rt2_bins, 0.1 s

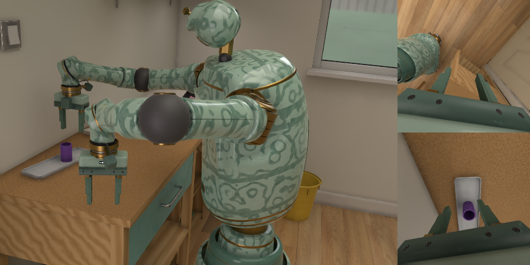R 581 -327 872, 0 -1 -100, -91 42 0, 60. L 449 198 860, 1 0 -100, 100 -2 1, 56. Base. Camera 407 1157 1361, -18 -93 -32, -98 16 7

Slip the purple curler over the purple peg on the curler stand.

0 131 139 125 128 128 128 117 128 128 128 128 128 128 126 128 128 128
